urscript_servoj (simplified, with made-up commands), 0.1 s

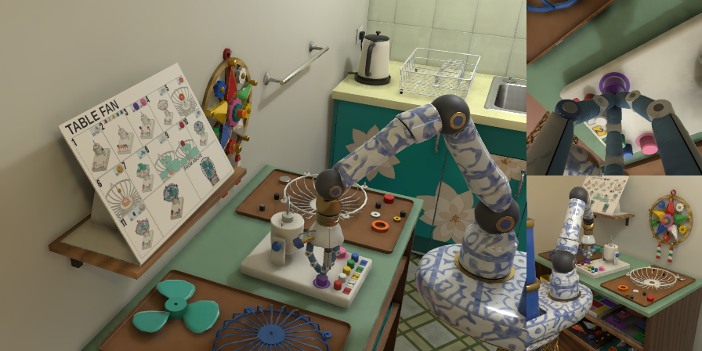R joints -28 27 9 99 -5 55 100, 444 267 82, 0 0 -100, 48 -88 0, 0, tips 0 -7 146, 7 4 146, -7 4 146. Torso joints 446. Base. Camera 114 1444 1007, 35 -81 -47, -91 -41 2
servoj([-0.4878, 0.4671, 0.1549, 1.7271, -0.0878, 0.9528, 1.7472])
rq_move(255)
set_thumb([0.000, -0.007, 0.146])
set_index([0.007, 0.004, 0.146])
set_middle([-0.007, 0.004, 0.146])
set_torso([0.446])
set_base([0.000, 0.000, 0.0000])

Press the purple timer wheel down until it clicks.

servoj([-0.4861, 0.4713, 0.1543, 1.7342, -0.0876, 0.9393, 1.7455])
set_thumb([0.000, -0.004, 0.144])
set_index([0.004, 0.002, 0.144])
set_middle([-0.003, 0.002, 0.143])
set_base([0.000, 0.000, -0.0001])
